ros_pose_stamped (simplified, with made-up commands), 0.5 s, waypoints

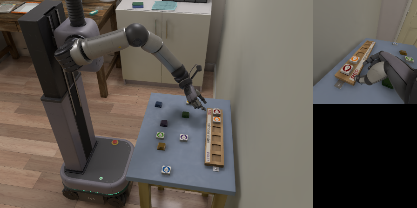R 626 -80 55, 73 0 -69, 0 -100 1, 24, tips 12 14 105, 12 65 105, 6 36 62, -8 34 55. Base. Camera 581 -1036 851, -14 75 -64, 98 17 -1
pose: {position: {x: 0.6263, y: -0.0801, z: 0.0548}, orientation: {x: 0.918, y: 0.000, z: 0.396, w: 0.003}}
gripper: {position: 0.0239}
thumb: {thumb_x: 0.0121, thumb_y: 0.0140, thumb_z: 0.1048}
index: {index_x: 0.0124, index_y: 0.0647, index_z: 0.1052}
middle: {middle_x: 0.0056, middle_y: 0.0363, middle_z: 0.0620}
ring: {ring_x: -0.0085, ring_y: 0.0339, ring_z: 0.0551}
base: {forward: 0.0000, left: 0.0000, turn_left: 0.000}

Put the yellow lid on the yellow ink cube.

pose: {position: {x: 0.5556, y: -0.0122, z: 0.0368}, orientation: {x: 0.916, y: 0.004, z: 0.401, w: 0.000}}
gripper: {position: 0.0237}
thumb: {thumb_x: 0.0122, thumb_y: 0.0137, thumb_z: 0.1048}
index: {index_x: 0.0124, index_y: 0.0645, index_z: 0.1053}
middle: {middle_x: 0.0056, middle_y: 0.0363, middle_z: 0.0621}
ring: {ring_x: -0.0085, ring_y: 0.0339, ring_z: 0.0552}
